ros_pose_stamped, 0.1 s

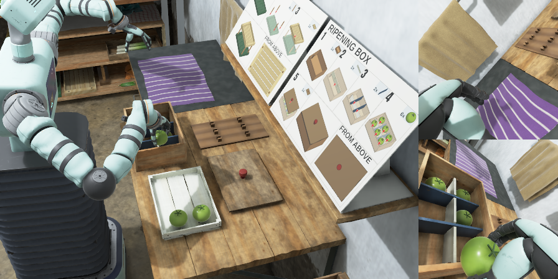R 449 -104 145, 0 -1 -100, 58 82 0, 50, tips 13 8 105, 17 71 105, 3 70 105. L 395 364 257, 0 -1 -100, -100 -9 0, 81, tips 12 8 104, 18 -87 105, 3 -87 106. Base. Camera 438 -1366 1149, 12 77 -63, 99 -15 0
right_pose: {position: {x: 0.4491, y: -0.1037, z: 0.1448}, orientation: {x: 0.303, y: 0.953, z: -0.002, w: 0.001}}
right_gripper: {position: 0.0502}
right_thumb: {thumb_x: 0.0125, thumb_y: 0.0080, thumb_z: 0.1045}
right_index: {index_x: 0.0174, index_y: 0.0714, index_z: 0.1055}
right_middle: {middle_x: 0.0030, middle_y: 0.0702, middle_z: 0.1050}
left_pose: {position: {x: 0.3955, y: 0.3637, z: 0.2574}, orientation: {x: 0.740, y: -0.673, z: 0.004, w: 0.001}}
left_gripper: {position: 0.0806}
left_thumb: {thumb_x: 0.0125, thumb_y: 0.0075, thumb_z: 0.1038}
left_index: {index_x: 0.0175, index_y: -0.0865, index_z: 0.1051}
left_middle: {middle_x: 0.0029, middle_y: -0.0870, middle_z: 0.1055}
base: {forward: 0.0000, left: 0.0000, turn_left: 0.000}

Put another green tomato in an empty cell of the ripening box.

right_pose: {position: {x: 0.4251, y: -0.0548, z: 0.1434}, orientation: {x: 0.296, y: 0.955, z: -0.004, w: 0.000}}
right_gripper: {position: 0.0358}
right_thumb: {thumb_x: 0.0135, thumb_y: 0.0181, thumb_z: 0.1043}
right_index: {index_x: 0.0171, index_y: 0.0642, index_z: 0.1053}
right_middle: {middle_x: 0.0032, middle_y: 0.0664, middle_z: 0.1045}
left_pose: {position: {x: 0.3955, y: 0.3638, z: 0.2574}, orientation: {x: 0.740, y: -0.673, z: 0.005, w: 0.002}}
left_index: {index_x: 0.0175, index_y: -0.0865, index_z: 0.1053}
left_middle: {middle_x: 0.0030, middle_y: -0.0871, middle_z: 0.1055}
base: {forward: 0.0001, left: 0.0002, turn_left: 0.000}
